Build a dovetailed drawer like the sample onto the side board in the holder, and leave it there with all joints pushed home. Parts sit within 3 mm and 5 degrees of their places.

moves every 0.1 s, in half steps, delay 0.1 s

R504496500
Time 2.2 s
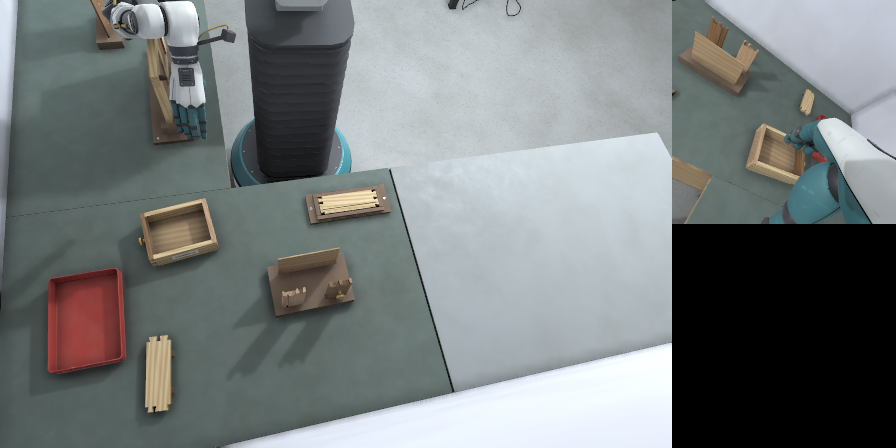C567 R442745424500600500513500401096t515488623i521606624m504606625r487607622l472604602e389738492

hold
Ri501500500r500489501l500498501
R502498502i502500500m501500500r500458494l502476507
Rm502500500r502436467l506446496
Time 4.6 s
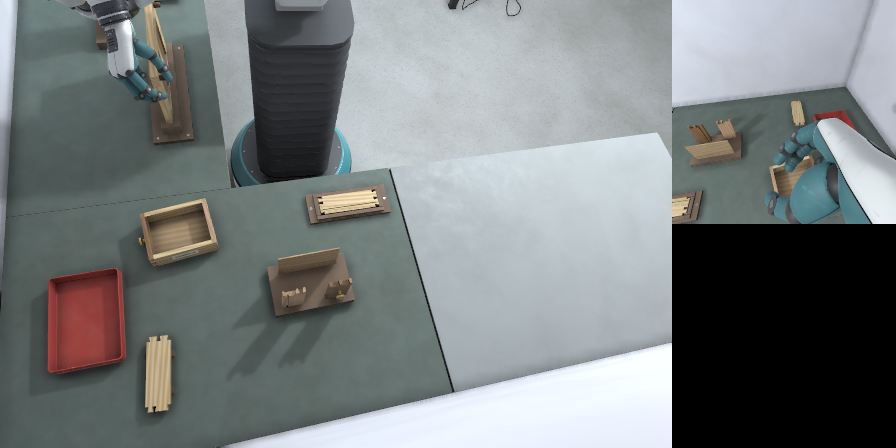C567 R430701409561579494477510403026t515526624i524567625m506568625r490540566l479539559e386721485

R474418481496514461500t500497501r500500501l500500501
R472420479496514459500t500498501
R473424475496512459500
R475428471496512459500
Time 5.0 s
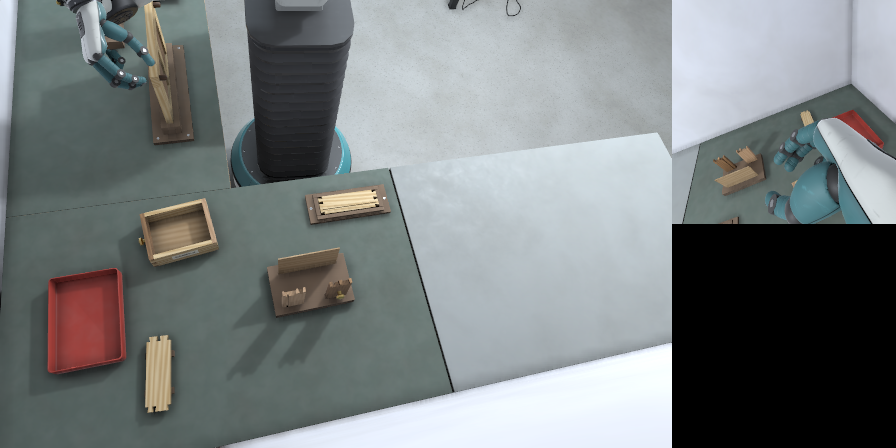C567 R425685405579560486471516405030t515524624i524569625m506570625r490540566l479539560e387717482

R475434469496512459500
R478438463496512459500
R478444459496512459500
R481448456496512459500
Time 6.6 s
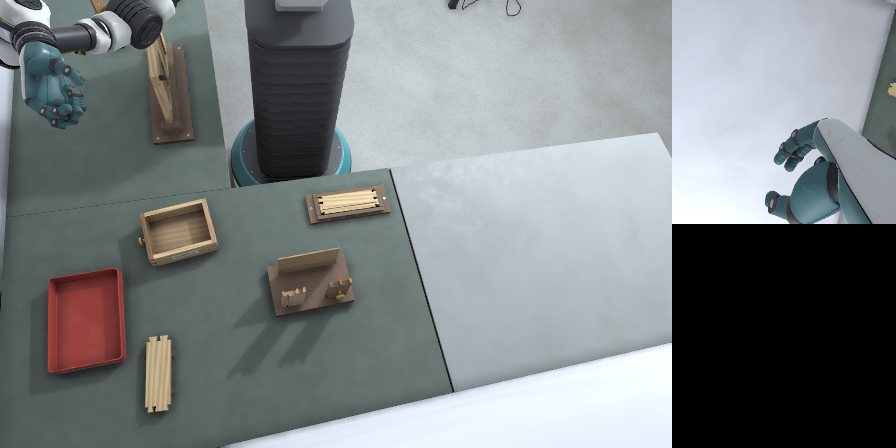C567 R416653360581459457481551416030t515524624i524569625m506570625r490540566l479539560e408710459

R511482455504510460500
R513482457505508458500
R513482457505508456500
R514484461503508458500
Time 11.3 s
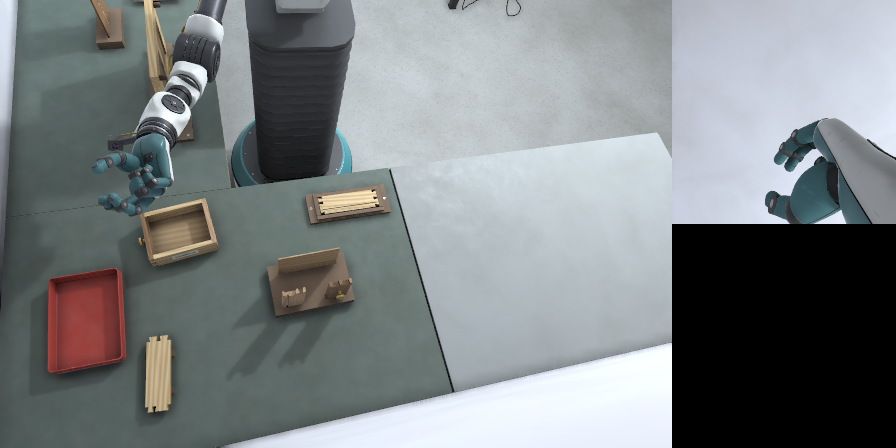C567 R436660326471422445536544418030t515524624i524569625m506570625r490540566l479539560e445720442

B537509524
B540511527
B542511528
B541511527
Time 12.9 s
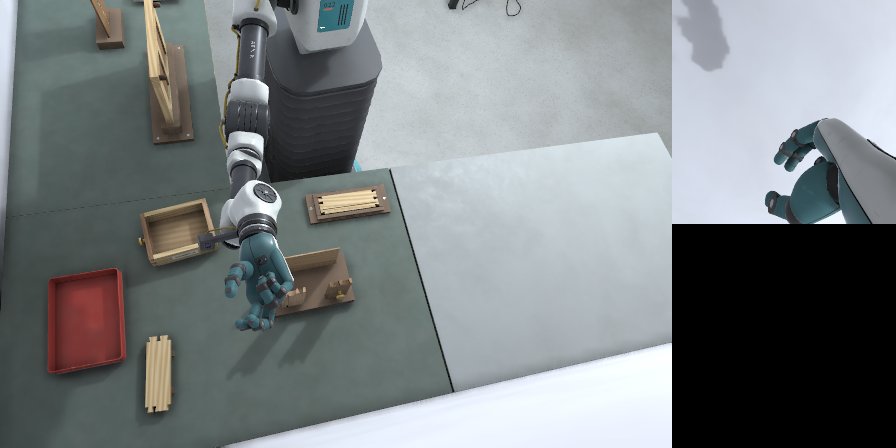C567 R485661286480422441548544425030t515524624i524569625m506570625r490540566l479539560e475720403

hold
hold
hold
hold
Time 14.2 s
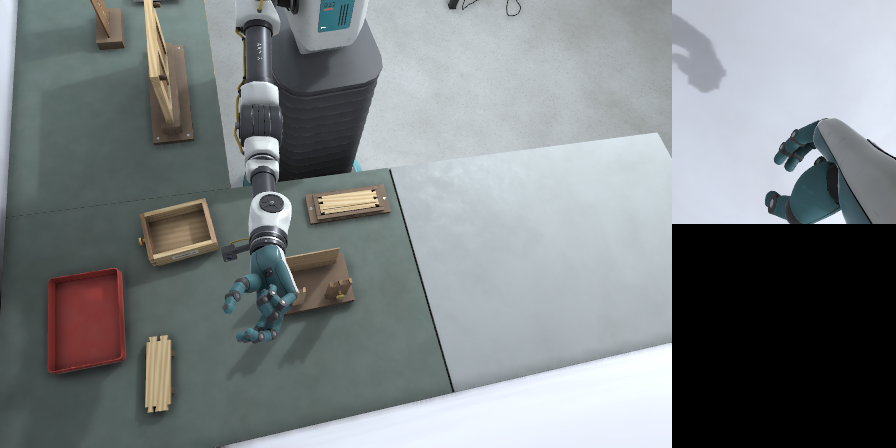C567 R484676283456437436558534426030t515524624i524569625m506570625r490540566l479539560e483724405

R506556499516508462500
R508554501516508464500
R510550501516508462500
R512544503518508462500
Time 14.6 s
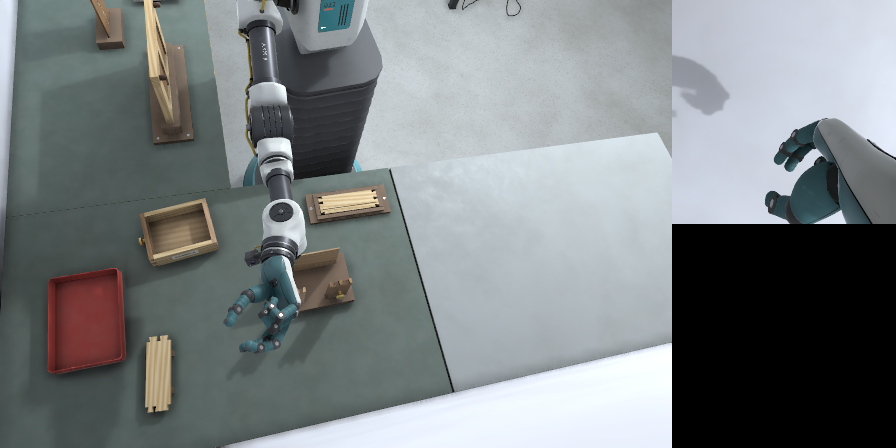C567 R484687282441455433562528427030t515524624i524569625m506570625r490540566l479539560e488724406

R513540506518508462500
R513536508516508464500
R513534508516508462500
R511528509516508462500
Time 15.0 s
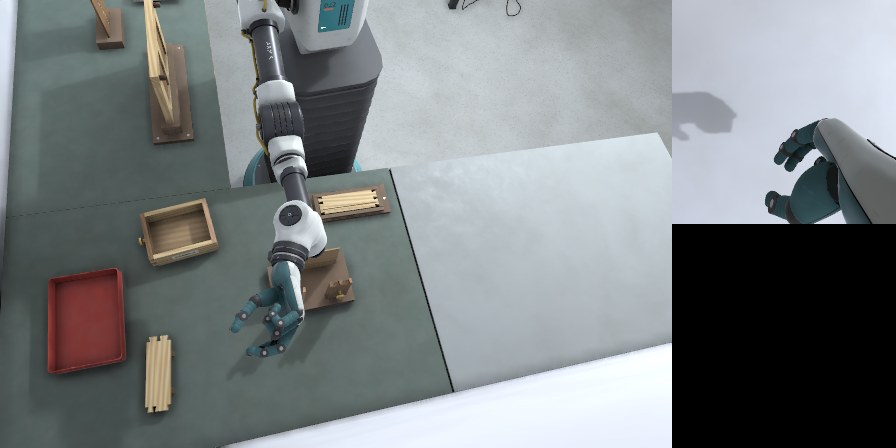C567 R486697282429480432564520426030t515524624i524569625m506570625r490540566l479539560e493722406

R511524509516506462500
R509526511516506462500
R507526511516506464500
R505528511518506464500
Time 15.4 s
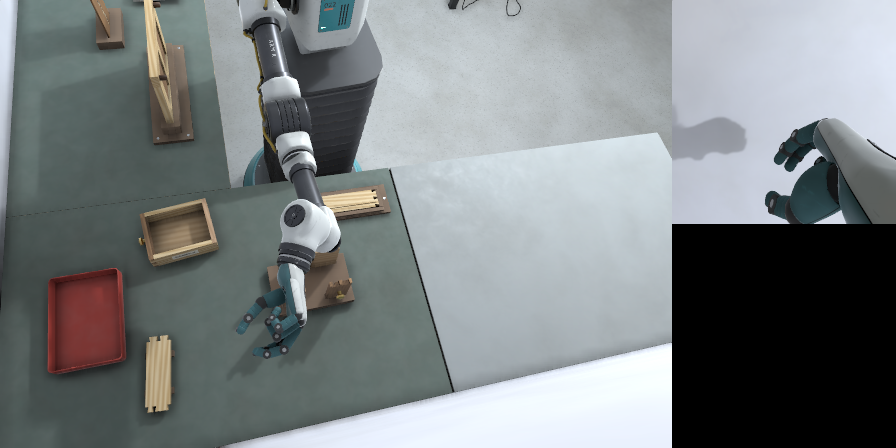C567 R488705283424509436565511425030t515524624i524569625m506570625r490540566l479539560e497717406

R503530510518506462500
R503530512516506462500
R500534514516506462500
R498534514518504464500
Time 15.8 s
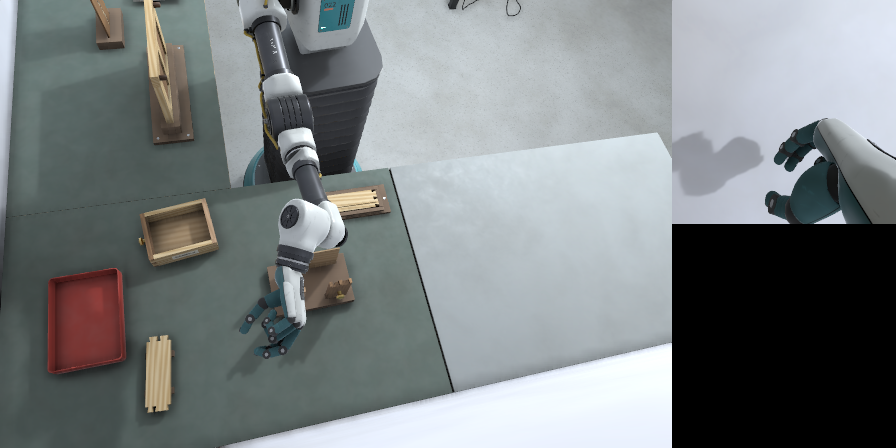C567 R488714284427536441564503423030t515524624i524569625m506570625r490540566l479539560e497715406

R498536514518504462500
R498538514518504462500
R498540516518504462500
R496540518518504464500
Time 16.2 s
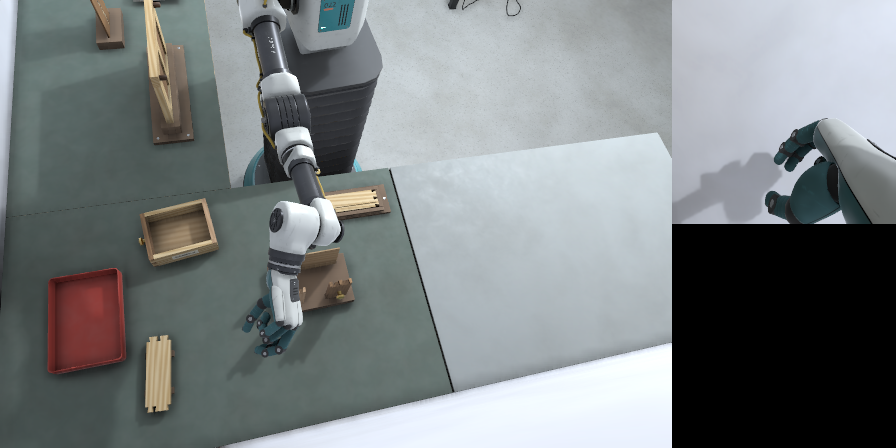C567 R488721286437557448562497422030t515524624i524569625m506570625r490540566l479539560e496714405

R496540518518504464500
R496542520520504464500
R496540522520504462500
R497540524518504462500
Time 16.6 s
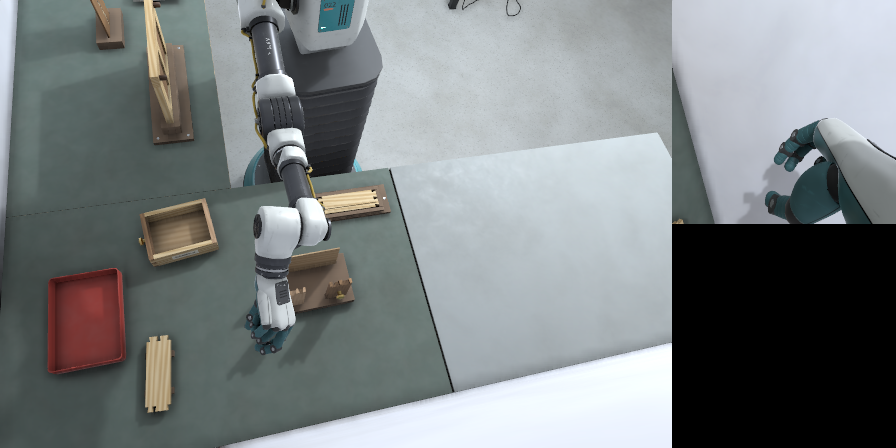C567 R488732290454579459558492419030t515524624i524569625m506570625r490540566l479539560e491715404

R497538524518504462500
R495536526518504464500
R495534528520506464500
R495536530520506464500
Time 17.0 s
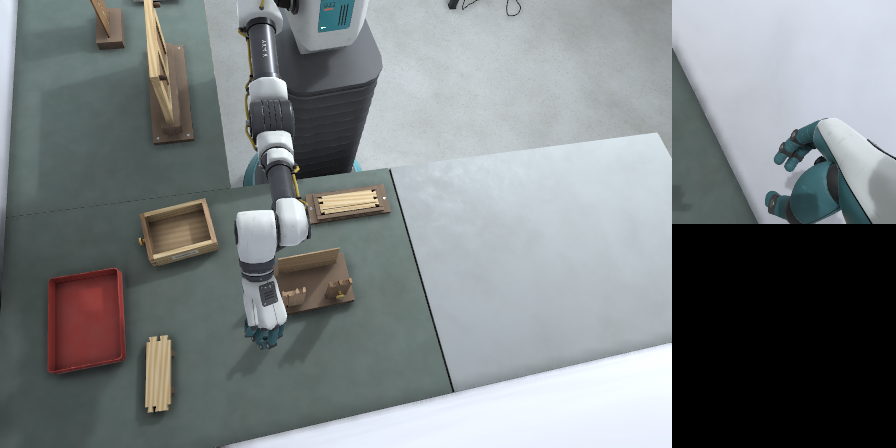C567 R488741294475592471553488416030t515524624i524569625m506570625r490540566l479539560e486719404

R497534530520506464500
R496536532520506464500
R496536532520508464500
R498536532520508464500
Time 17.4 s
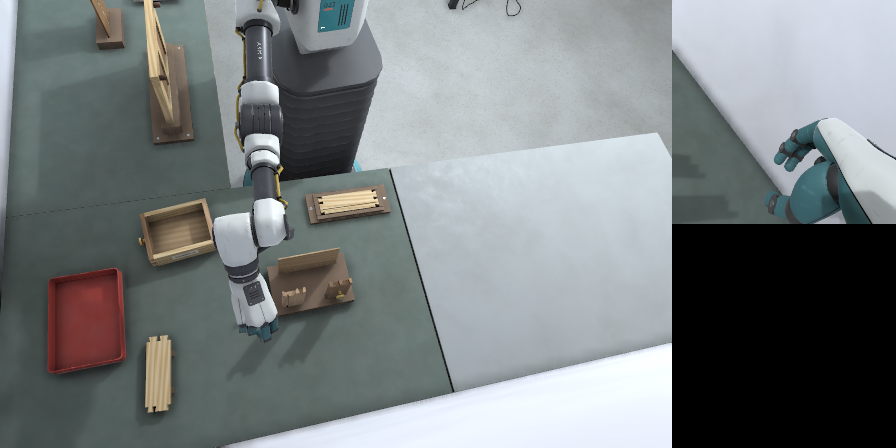C567 R488748299494598483548488413030t515524624i524569625m506570625r490540566l479539560e481723404

R498536532518508464500
R500540534518508462500
R500542536520508464500
R502542536520508464500
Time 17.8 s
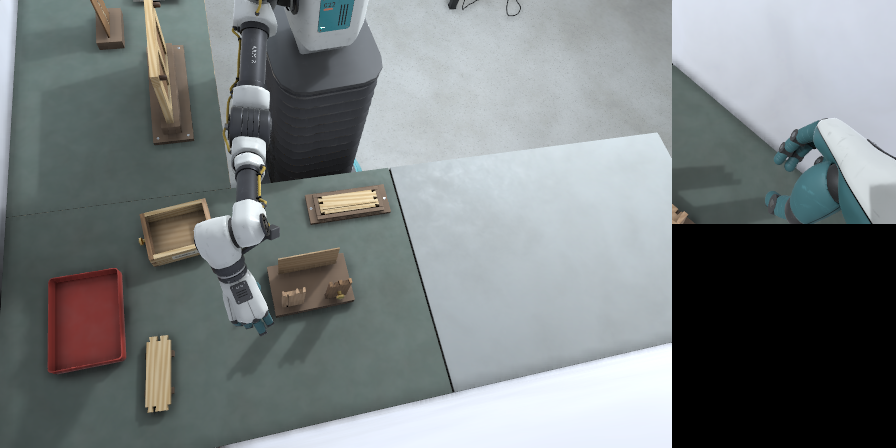C567 R488757306521598497539489409030t515524624i524569625m506570625r490540566l479539560e472732407

R504538535520508464500
R502538536520508464500
R504536537518508464500
R502536538518508464500
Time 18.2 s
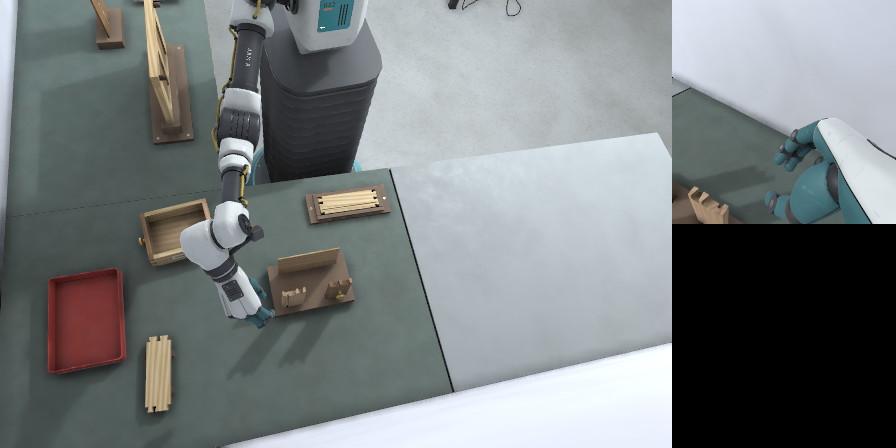C567 R489765313544590508532493405030t515524624i524569625m506570625r490540566l479539560e465739411

R504534539518508464500
R506534535518508468500
R513536532515506472500
R519536526510504481500
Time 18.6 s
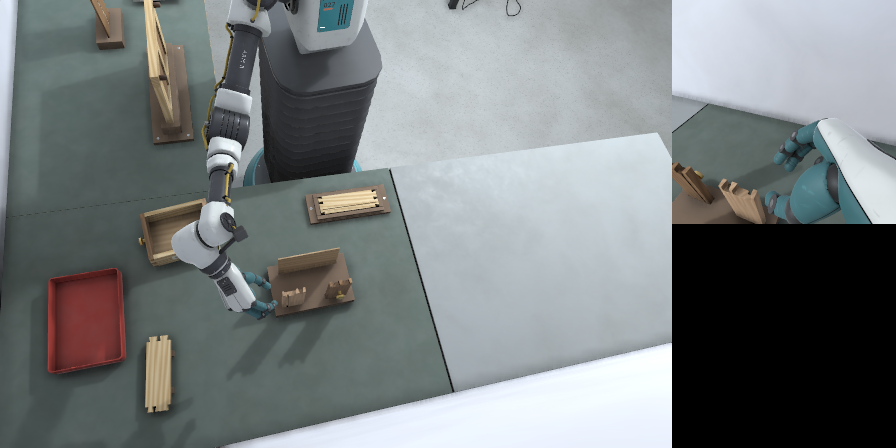C567 R490771319562577514526497403030t515524624i524569625m506570625r490540566l479539560e460745415

R526532521507502489500
R523520513
R515508508
hold
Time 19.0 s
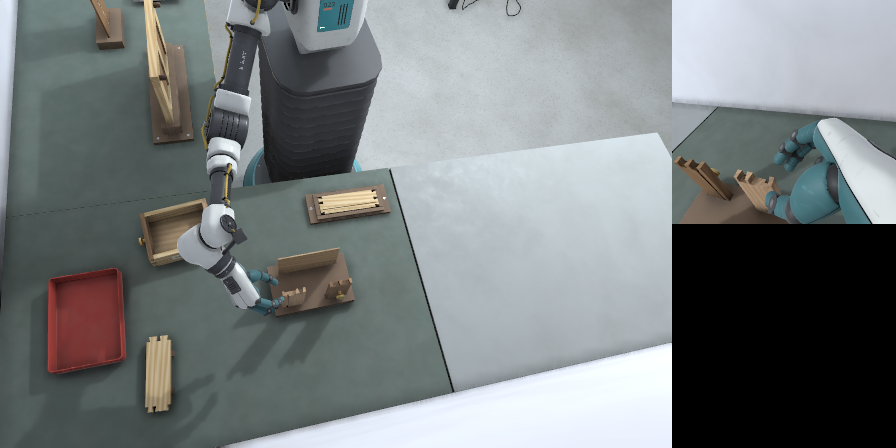C567 R495777323569570517524500403030t515524624i524569625m506570625r490540566l479539560e459750418

hold
R500496502
hold
hold
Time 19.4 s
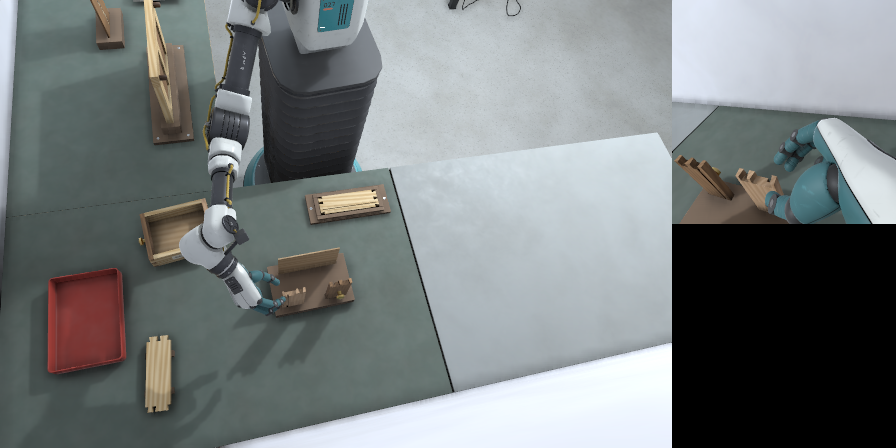C567 R495778323569570517524501403030t515524624i524569625m506570625r490540566l479539560e460750419

hold
hold
R500496502
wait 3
R509506505
R519518506498500500500
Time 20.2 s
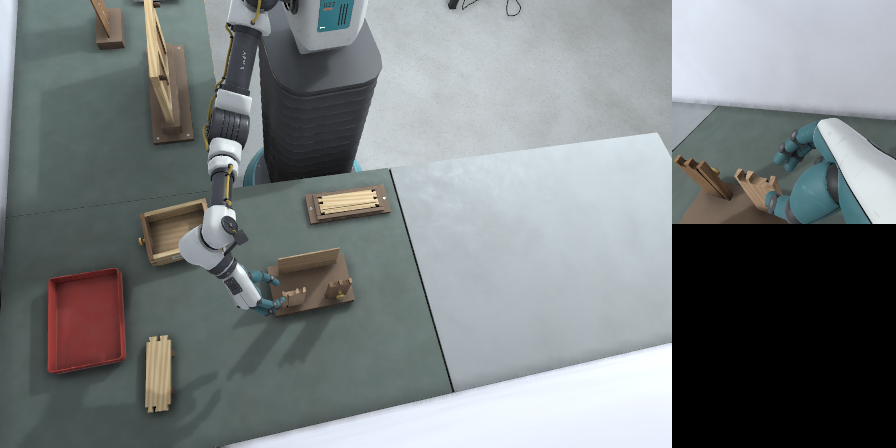C567 R495778323569570517524501403030t515524624i524569625m506570625r490540566l479539560e460750418

R529528509
R533530510
R533528512
R531526511
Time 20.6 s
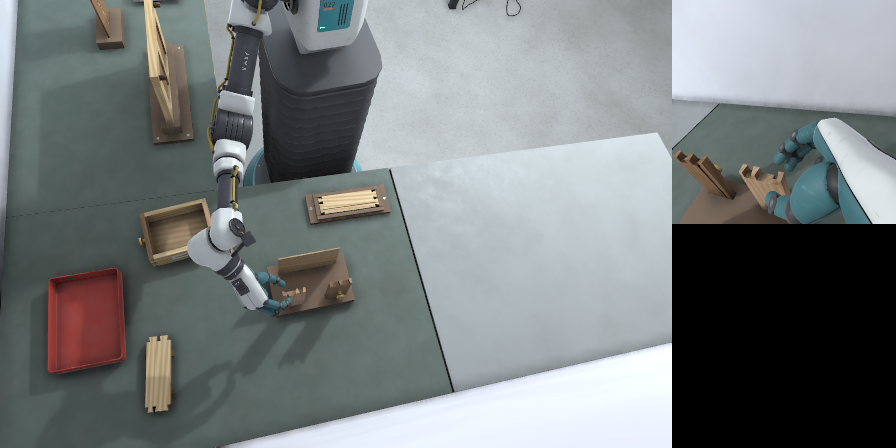C567 R500784324569570517524500403030t515524624i524569625m506570625r490540566l479539560e463753420

R527522511
R523518509
R513510506
hold
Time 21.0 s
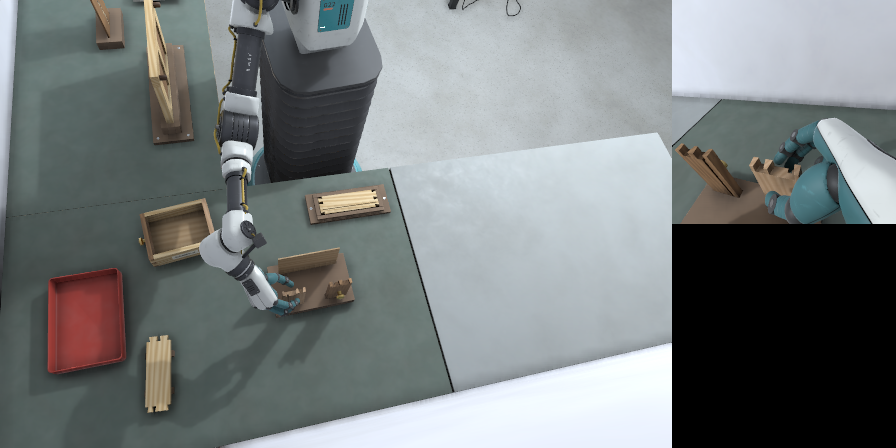C567 R505789325569570517524500403030t515524624i524569625m506570625r490540566l479539560e466755421

hold
R502496502t500506500i500496500m500495500
hold
Ri500495500
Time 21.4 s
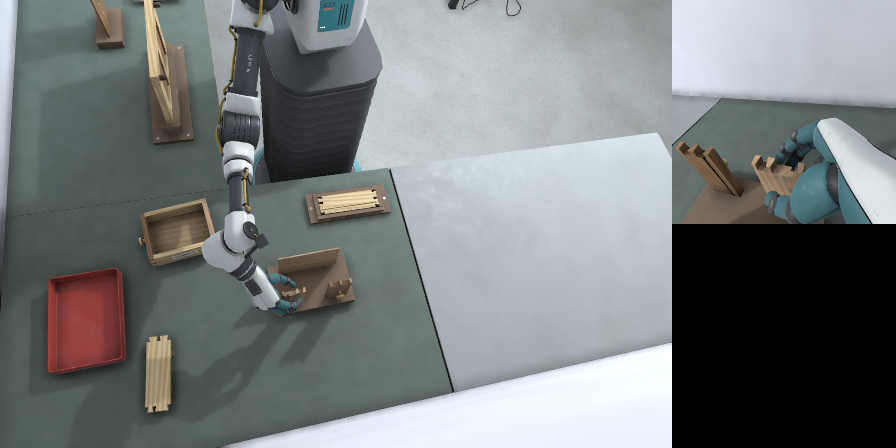C567 R505789325569570517524500403026t515527624i524568625m506568625r490540566l479539560e466754421

Rt500504500i500495500m500495500
Rt500504500i500495500m500495500
Rt500504500i500495500
Rt500504500i500495500m500495500
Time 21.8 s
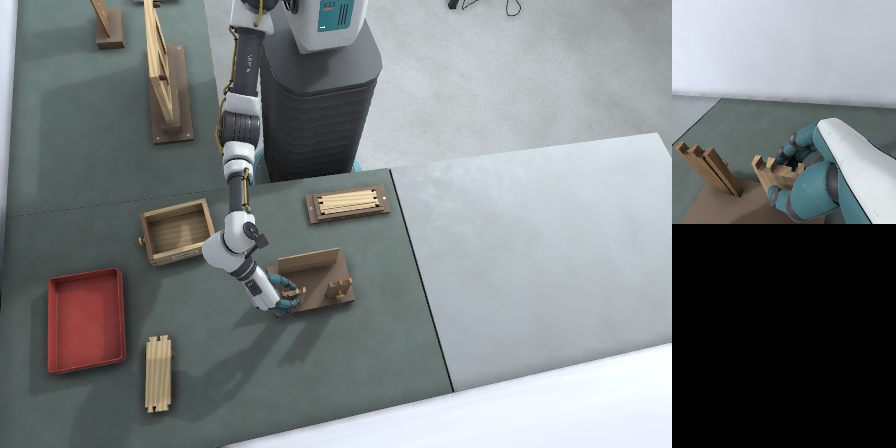C567 R505789325569570517524500403016t515532624i524562625m506562625r490540566l479539560e466754421

Rt500504500i500495500m500495500
Ri500495500
Rt500503499i500499499m500499499
Rt500507498i499499499m500499499r500500498l500500498
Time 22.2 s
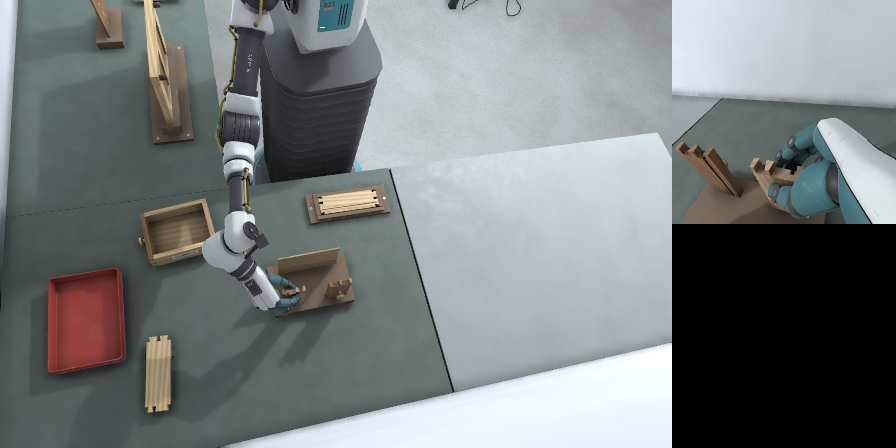C567 R505789325569570517524500403009t515533625i524557626m506558626r490540566l479539560e466754421

Rr500500497l501500497
Rt500507498i499496499m500497499
Rr500500497l501501497
hold
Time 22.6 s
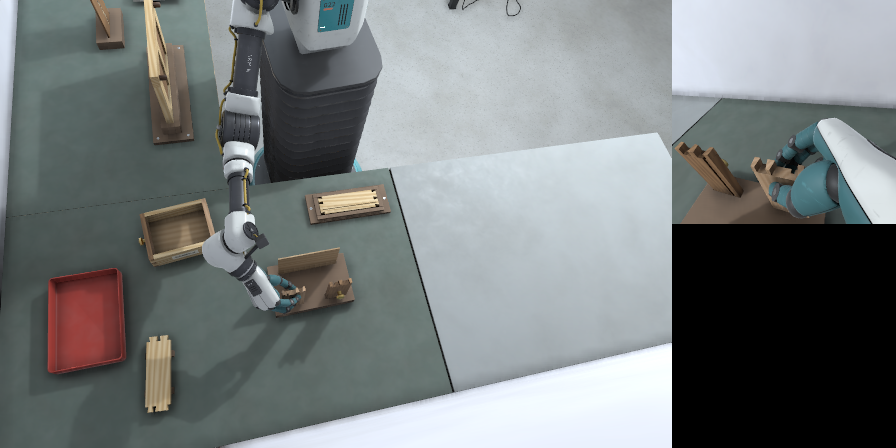C567 R505789325569570517524500403008t515535624i523558625m506559626r490540563l479539557e466754421

hold
R502484504r500501498l500501499
R502470504
R502456502
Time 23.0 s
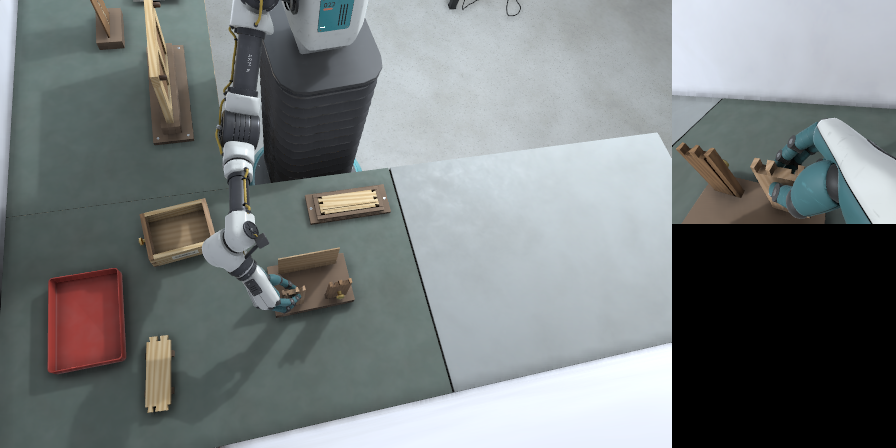C567 R505788325569570517524500403008t515535625i523558625m506559626r490541561l479540555e466755421

R500450504
R497438506500498500500
R493424511500494500500
R483410522500488500500
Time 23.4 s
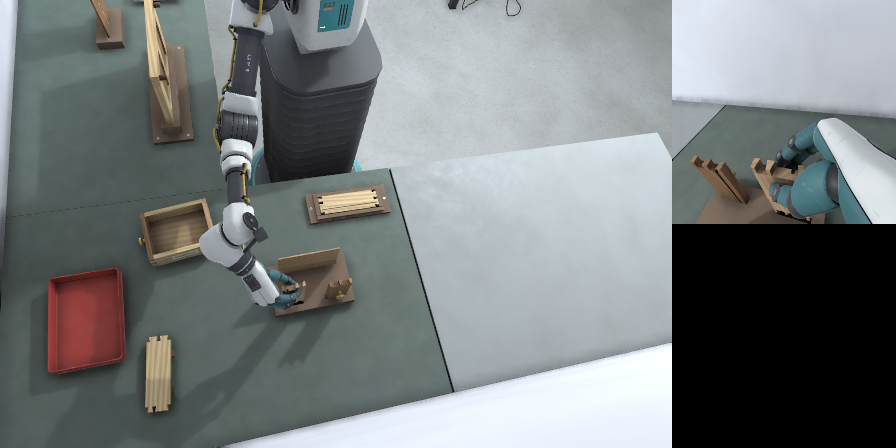C567 R505778326569571517525500403008t515535625i523558625m506559626r490541560l479541555e465754421

R472402533500480500500
R467398543500476500500
R464400550500474500500
R463412564500470500500
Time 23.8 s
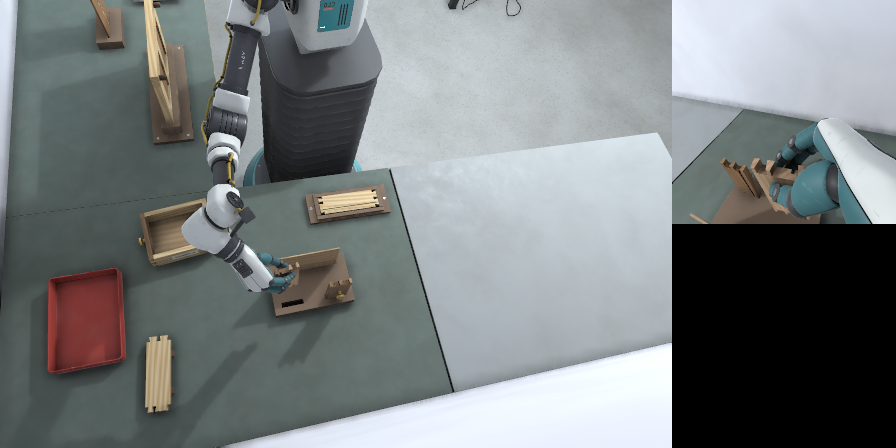C567 R498758333565571527538500408008t515535624i523558625m506559626r490541560l479541555e455749419

R461424578500466500500
R462440588500464500500
R466450591500466500500t502506498i500497499m500496498
R472464585502470498500
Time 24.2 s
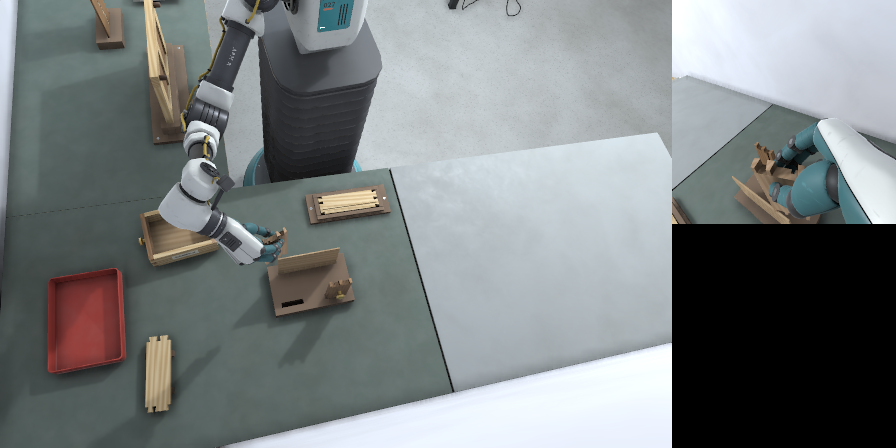C567 R491746349557571540558499418008t515535624i524558625m506559626r490541560l479541555e442746422

R478472574502476498500
R483482559502482498500
R489486543500486500500
R495490526
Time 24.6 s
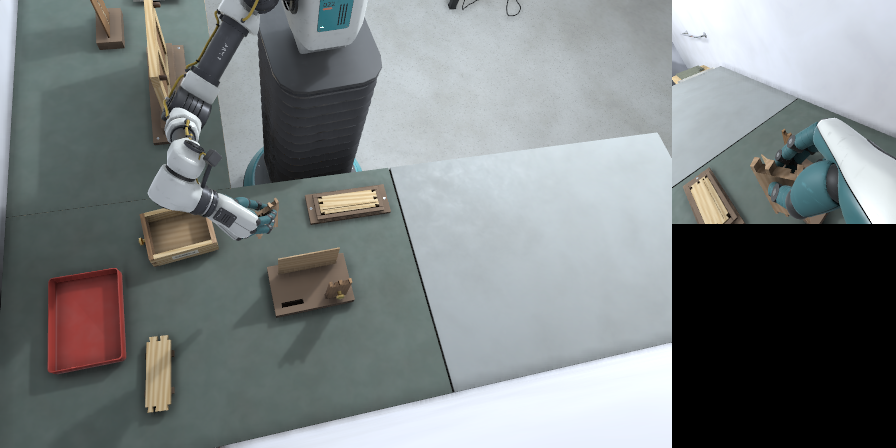C567 R487743360553571547567500426008t516535624i524558625m506558625r490541560l479541555e435745426

R499494512
hold
hold
hold
hold
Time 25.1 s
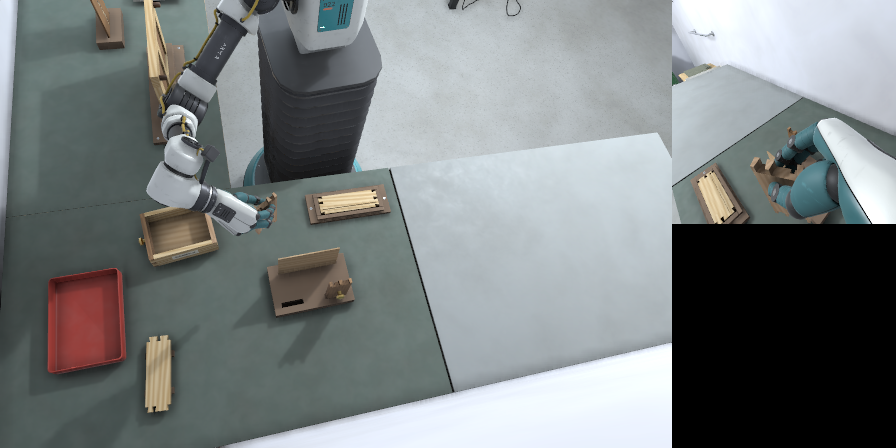C567 R486742362551571548569500427008t516535624i524558625m506558625r490541560l479541555e432744427

B500500503
B498501514
B495502528
B493503542
B492504555
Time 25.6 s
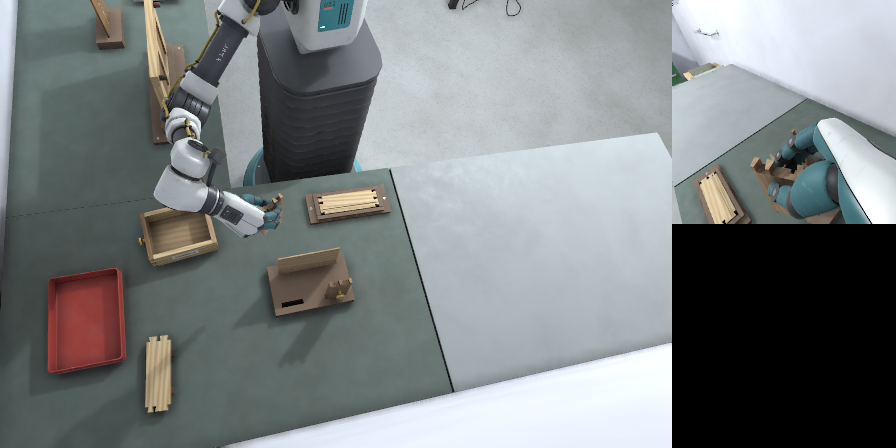C567 R494742362549571551573500431008t516535624i524558625m506558625r490541560l479541555e438744423

B490504565
B489504571
B488505575
B488505575
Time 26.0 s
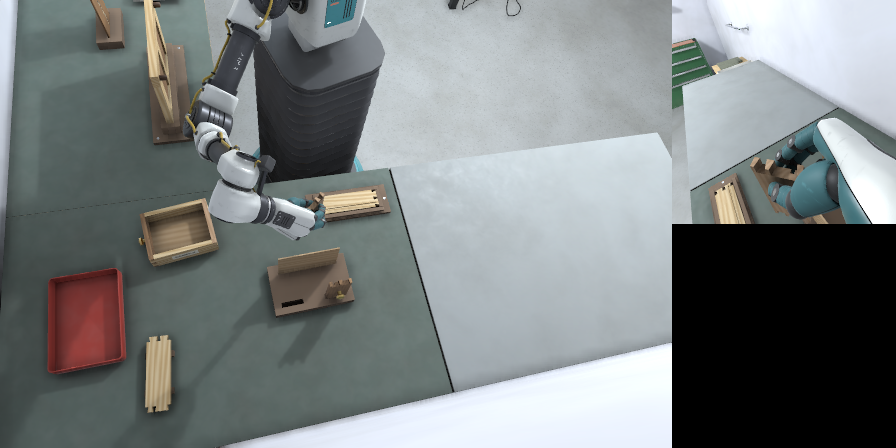C567 R522742365538571560585500447008t516535624i524558625m506558625r490541560l479541555e456744414

B489504570
B490504563
B492504554
B494503542
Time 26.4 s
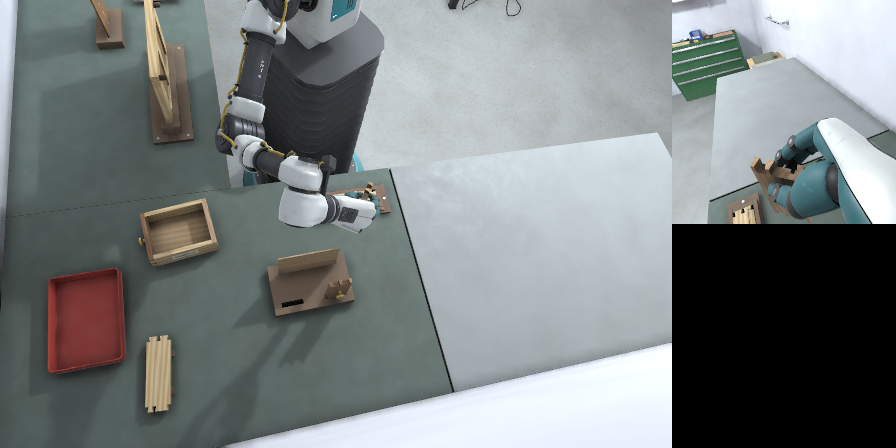C567 R549742374525571566594500465008t516535624i524558625m506558625r490541560l479541555e474744408

B496501528
B498500513
hold
hold
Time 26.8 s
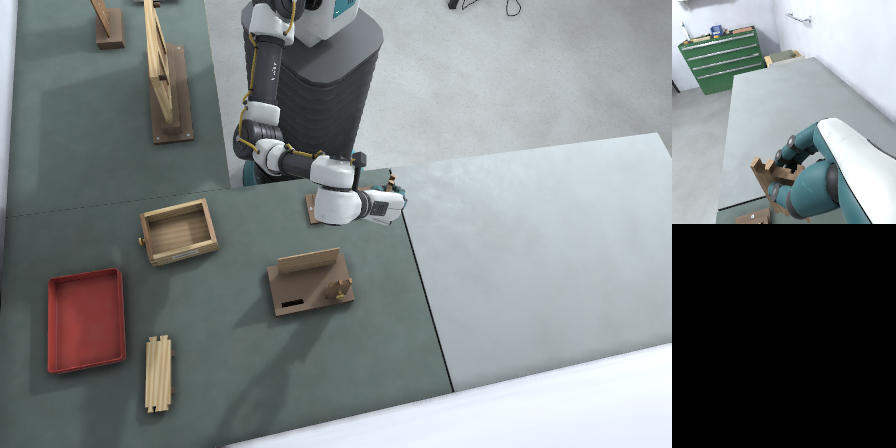C567 R558742378521571567596500471008t516535624i524558625m506558625r490541560l479541555e479744407

hold
hold
R489508513500494500500
R474522519500488500500
